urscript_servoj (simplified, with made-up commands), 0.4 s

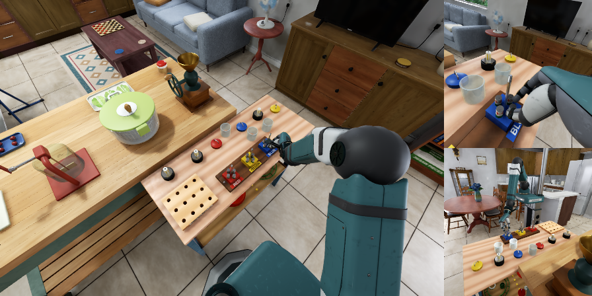R joints -44 49 106 -22 42, 486 460 71, -7 49 -87, 98 21 3, 7, tips 15 31 124, 16 62 125, 7 45 64. Torso joints 726. Base. Head 50 57. Camera -15 227 805, 35 42 -84, 77 -64 0
servoj([-0.7700, 0.8471, 1.8562, -0.3926, 0.7269])
rq_move(236)
set_thumb([0.015, 0.031, 0.124])
set_index([0.016, 0.062, 0.125])
set_middle([0.007, 0.045, 0.064])
set_torso([0.726])
set_base([0.000, 0.000, 0.0000])
set_head([0.8720, 0.9954])

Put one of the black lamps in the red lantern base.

servoj([-0.7701, 0.6726, 1.8974, -0.2583, 0.7267])
rq_move(233)
set_thumb([0.015, 0.030, 0.125])
set_index([0.015, 0.063, 0.125])
set_middle([0.007, 0.043, 0.073])
set_base([0.000, 0.000, -0.0001])
